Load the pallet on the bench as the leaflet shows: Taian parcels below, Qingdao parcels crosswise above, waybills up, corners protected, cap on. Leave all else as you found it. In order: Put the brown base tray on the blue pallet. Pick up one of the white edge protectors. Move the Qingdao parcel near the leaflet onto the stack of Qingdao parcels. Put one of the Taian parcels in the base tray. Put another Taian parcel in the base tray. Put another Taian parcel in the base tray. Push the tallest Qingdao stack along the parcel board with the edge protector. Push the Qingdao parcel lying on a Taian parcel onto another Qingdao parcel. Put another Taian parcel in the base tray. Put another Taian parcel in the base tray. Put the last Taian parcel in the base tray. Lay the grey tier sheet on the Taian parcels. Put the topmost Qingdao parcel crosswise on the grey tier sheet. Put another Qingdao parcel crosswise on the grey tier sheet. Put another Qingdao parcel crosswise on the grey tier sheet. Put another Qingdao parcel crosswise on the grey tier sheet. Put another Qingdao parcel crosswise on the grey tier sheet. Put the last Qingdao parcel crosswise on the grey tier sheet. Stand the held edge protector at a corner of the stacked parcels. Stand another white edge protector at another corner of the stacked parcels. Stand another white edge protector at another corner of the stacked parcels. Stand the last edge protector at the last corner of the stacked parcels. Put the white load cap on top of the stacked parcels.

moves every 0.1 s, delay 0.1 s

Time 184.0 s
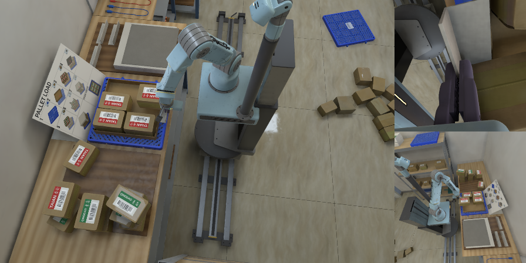C567 R464819412494600501401494513002e500693415

B500498500
B500496500
B500494500
B500493500
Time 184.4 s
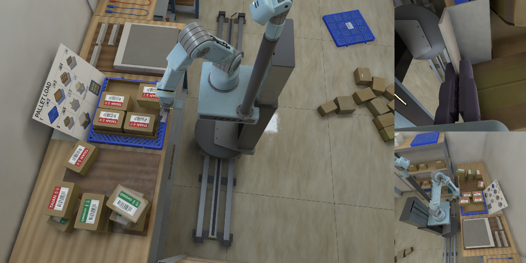C567 R464819413494600501401494513002e500693416

B500492500
B500491500
B500490500
B500490500
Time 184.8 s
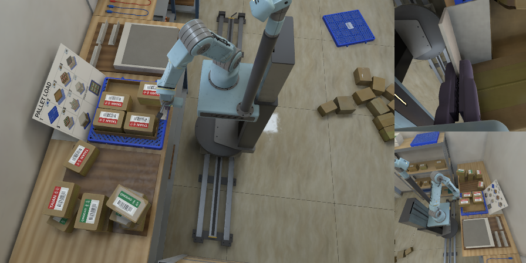C567 R465819418494600501401494513002e500693421

B500490500
B500490500
B500490500
B500491500
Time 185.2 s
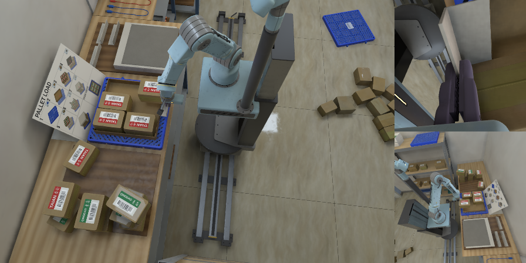C567 R465819422494600501401494513002e501693424

B500491500
R500500500501499500500 B500492500
B500493500
B500495500
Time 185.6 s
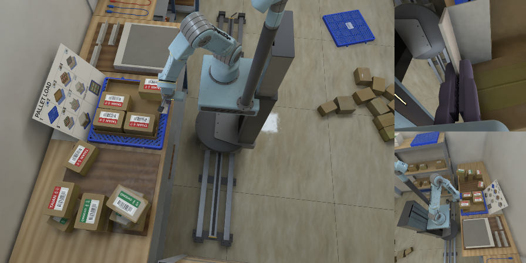C567 R465819425494600502401494512002e501693428

B500496500
hold
hold
R500499500 B500498500
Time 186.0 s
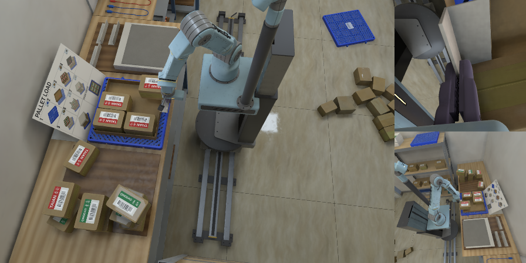C567 R465819427494600502401494512002e501693430

B500495500
B500493500
B500494500
hold
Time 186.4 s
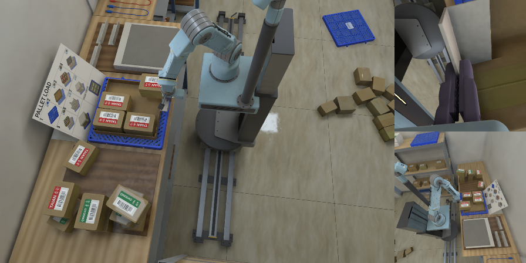C567 R466819429494600502401494512002e502693431

hold
hold
hold
R499504501499500493500
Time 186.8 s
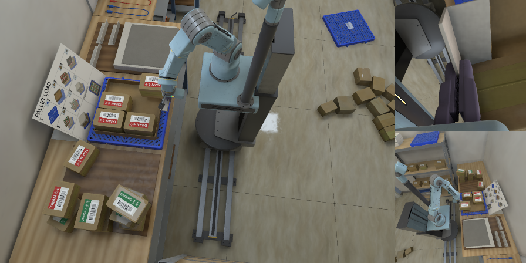C567 R466819429494600502401494512002e502693432

R498509502498500486500
R496510503498501484500
R497506502499501484500
R497501501499500485500
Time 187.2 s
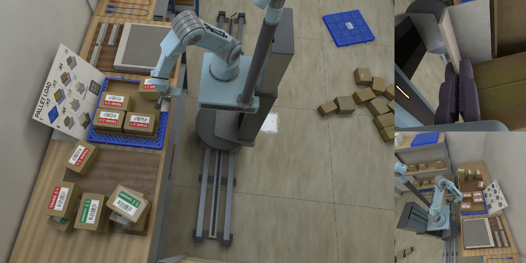C567 R465822430514599499402514513002e493697433

R498499501498500487500
R509496499499500491500
R519493497500500495500
R525491496
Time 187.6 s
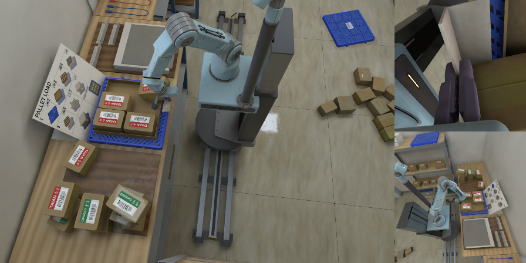C567 R467821430531595497406531512002e487700434

R524492498
R515495499
R505498499
R493495501500500503500
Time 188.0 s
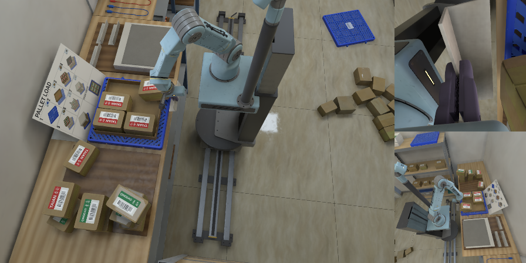C567 R475818429531595497406531512002e493696435

R485492503500500506500
R481498504501500509500
R480508503502500510500
R481511502502500509500
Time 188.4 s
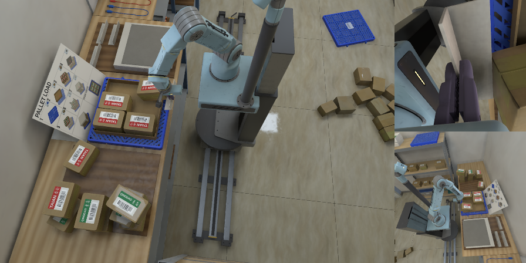C567 R467818430520598498403520513002e494695435

R483509502501499508500
R485507502500500507500
R486506501500500505500
R483504502500500503500
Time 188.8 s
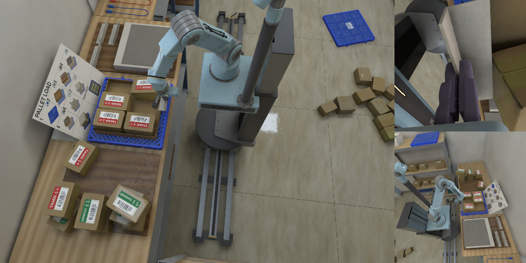C567 R461822431510599499401510512002e492698433

R478503503500500502500
R472502504
R467501504500500501500
R465500504
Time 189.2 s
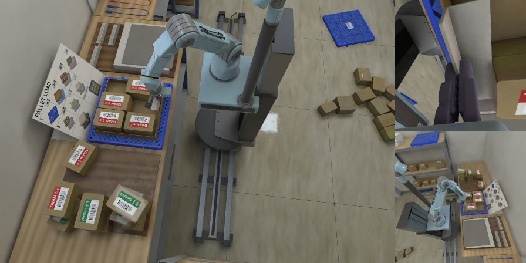C567 R449823432508600499401508513002e486701433

R464500505501500501500
R463500504
R464501504500500502500
R466500505
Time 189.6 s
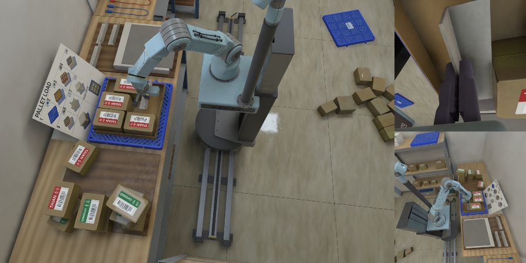C567 R435823434507600500401507513002e481705433

R469500504
R481500502
R493500501500499501500
R499500500
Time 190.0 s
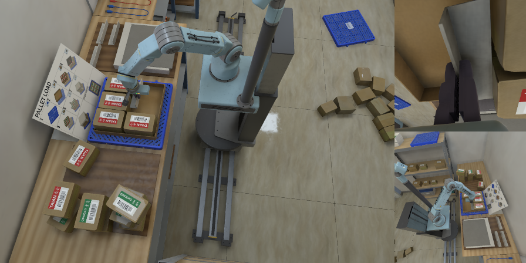C567 R424823435506600500401506512002e475710434

hold
hold
hold
R504486500
R505471499
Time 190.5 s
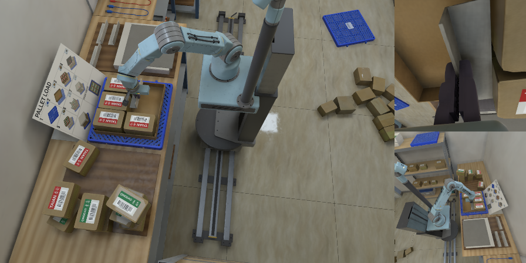C567 R424823435505600500401505512002e475710434

R495461495501502502500
R478462491502503505500
R458475484503505509500
R442491480504507513500
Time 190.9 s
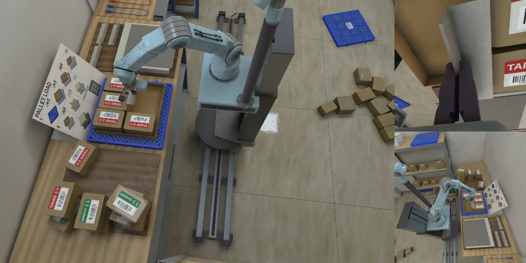C567 R421808433502600501401502514002e482704434

R435501478504507515500
R435501477504507516500
R436499478504507516500
R436500477505507516500
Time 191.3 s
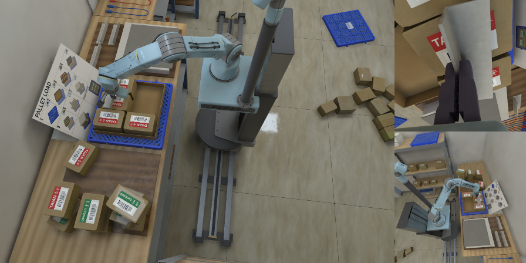C567 R392806423479597509406478525002e473721422

R441501480504507515500
R447501482503506513500
R454500485503505511500
R464501488502504509500
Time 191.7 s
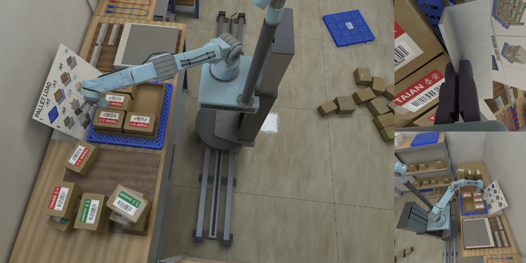C567 R367805414462591518415458533002e463742418

R473501491502503507500
R475500493502503506500
R478502493501502505500
R488501496501501503500
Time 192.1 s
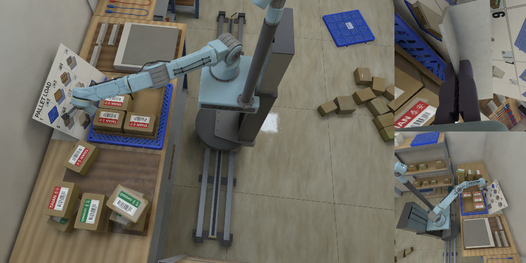C567 R355805410454586523422449535002e455756422

hold
hold
hold
hold
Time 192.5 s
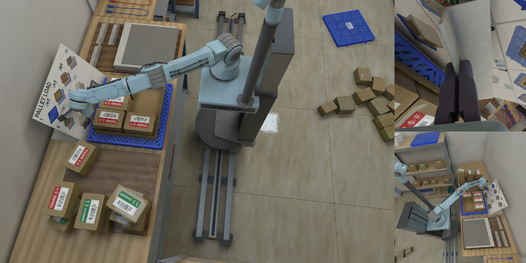C567 R353805409453585523423447535002e454758423

hold
R500500501
hold
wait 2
B500504500
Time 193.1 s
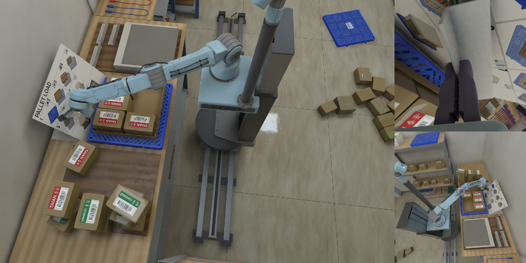C567 R353805410453585523423447535002e454758423

B500515500
B500529500
B500542500
B501551500
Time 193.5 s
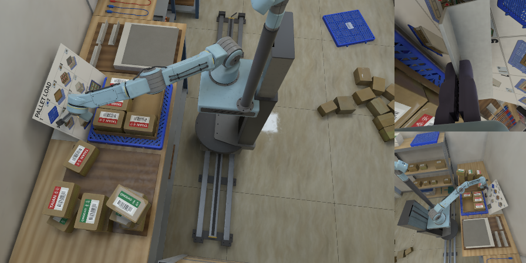C567 R352805399453585523423447535002e453758412

B501556500
B500558500
B500558500
B501552500
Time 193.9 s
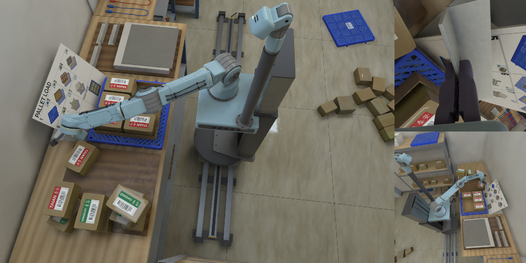C567 R349805377453585523423447535002e451758394

B501543500
B500532500
B500519500
hold
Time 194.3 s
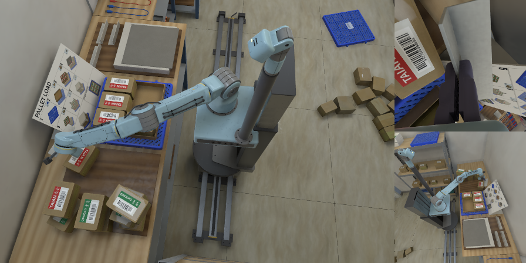C567 R347805359453585523423447535002e449758374

hold
hold
hold
hold
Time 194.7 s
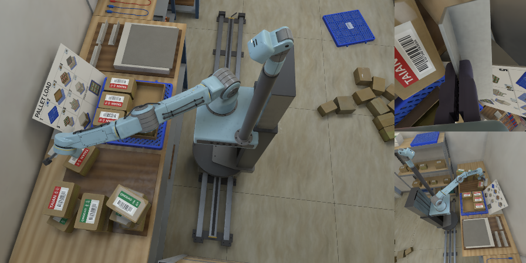C567 R347805359453585523423447535002e449758373

hold
R500510499
R500520499
R499525498
R500521498
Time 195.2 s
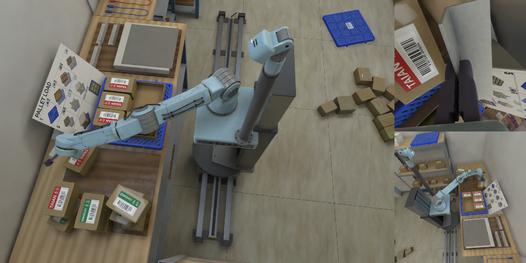C567 R347810359453585523423447535002e449760372

R500512499
hold
hold
R500500500
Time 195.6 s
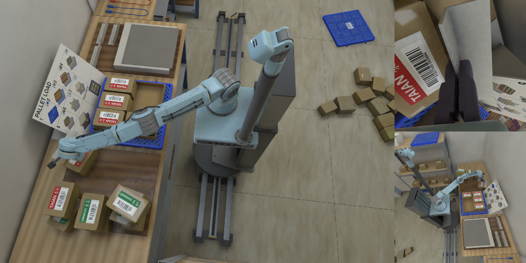C567 R347815358453585523423447535002e448763372

R500501500500500501500
R500508500501500504500
R501514499503500507500
R502517499504500508500
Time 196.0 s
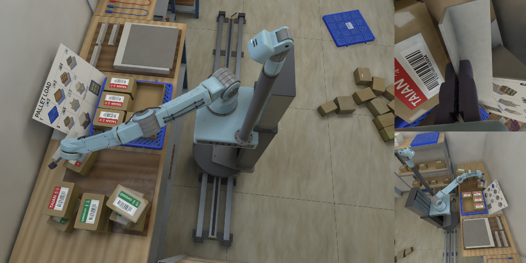C567 R347819358448582525426442534002e451763368

R503515498504499508500
R511509494502497505500
R522503489501494502500
R528500487500492499500
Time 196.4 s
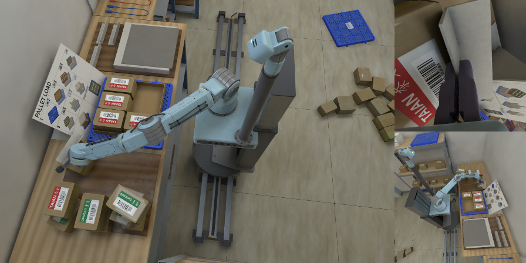C567 R350823357441576526430436530002e456762361

R529501487500491498500
R528500488500491497500
R529500488499492496500
R529500489499492495500
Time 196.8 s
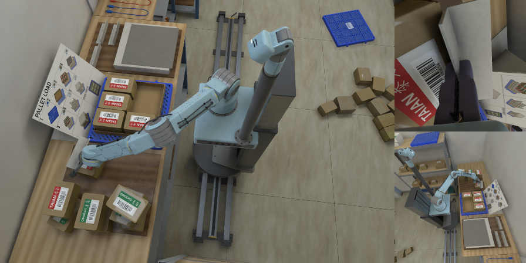C567 R365823350440579516424438519002e468747354

R530500490499492494500
R530499492499493493500
R530499494499494493500
R531500494499494493500
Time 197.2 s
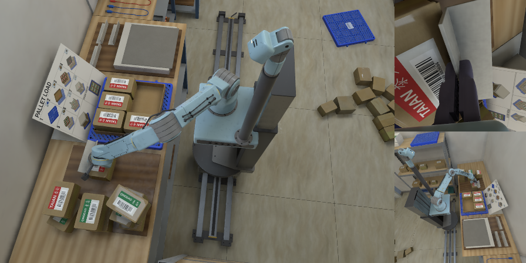C567 R376823347446584510417445512002e472738355

R531500494499495493500
R531499495499495493500
R531499496499495493500
R531499498499497494500
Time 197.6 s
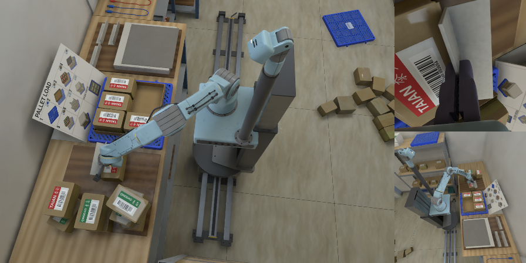C567 R390822345454589504411454505002e476729357

R531500498500498496500
R531500498500499497500
R531500498
R530500500500500499500
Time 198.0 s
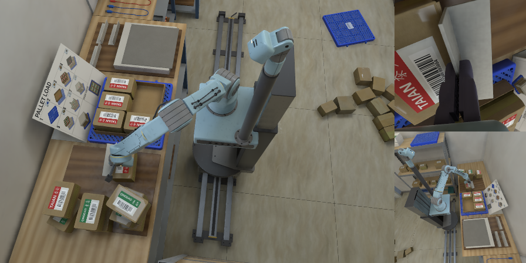C567 R405822344459591502409459503002e484720358

R530500499
R530500499
R530500500
R530500501500502500500
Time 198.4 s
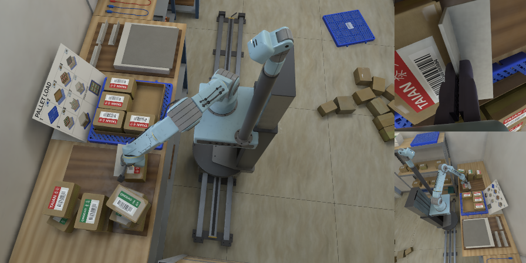C567 R419822344459591502409459503002e493715356

R530500500500504500500
R530501499501504500500
R530500499501504500500
R529500499500504499500
